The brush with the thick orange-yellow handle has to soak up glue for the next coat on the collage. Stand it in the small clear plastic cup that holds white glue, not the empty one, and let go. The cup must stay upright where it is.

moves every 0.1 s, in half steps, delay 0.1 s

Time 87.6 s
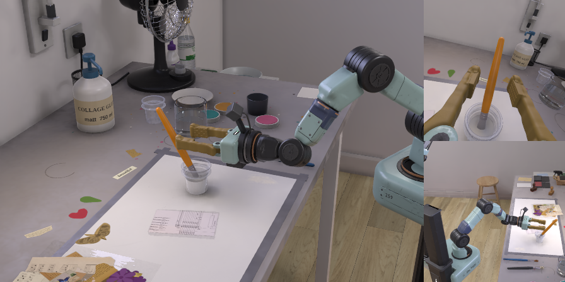C527 R488634526411506545545500589044e572595513

R531456486
R518466492
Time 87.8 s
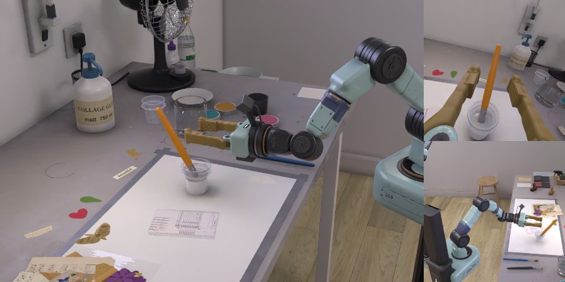C527 R492629524411506545545500589044e576590512

R508480496
R503490499
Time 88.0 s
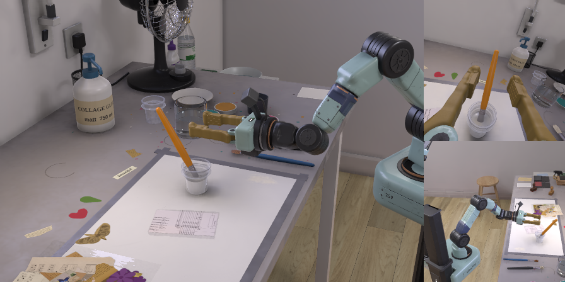C527 R493626523411506545545500589044e579588512

hold
R500500500
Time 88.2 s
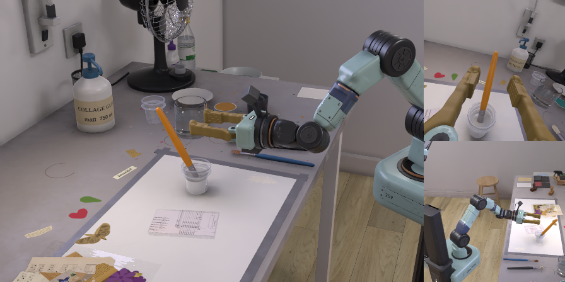C527 R494625523411506546546500589044e580587513

hold
hold
